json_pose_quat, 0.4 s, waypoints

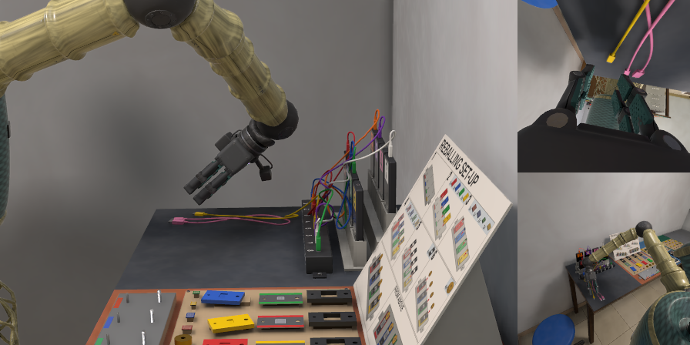R 590 -123 61, -64 38 -67, -51 -86 0, 42. Base. Camera 284 -1889 521, 23 94 -23, 97 -24 -3
{"arm": {"position": [0.590, -0.123, 0.061], "rotation": [0.105, -0.881, 0.241, 0.393], "gripper": 0.042}, "base": [0.000, 0.000, 0.000]}

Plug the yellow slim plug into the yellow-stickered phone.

{"arm": {"position": [0.589, -0.126, 0.031], "rotation": [0.141, -0.835, 0.247, 0.472], "gripper": 0.020}}
